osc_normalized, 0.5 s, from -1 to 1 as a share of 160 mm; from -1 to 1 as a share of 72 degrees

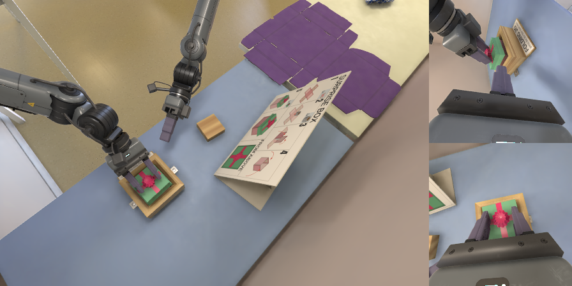R 348 -211 101, 69 10 -72, 14 -99 0, 48. L 253 -103 99, 57 -74 -36, -22 28 -93, 0. Base. Camera 549 -170 726, -29 27 -92, 56 82 7

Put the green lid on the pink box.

[-0.044, -0.005, 0.100, 0.000, 0.000, 0.000, -0.07, 0.000, 0.000, 0.000, 0.000, 0.000, 0.000, 0.98, 0.000, 0.000, 0.000]
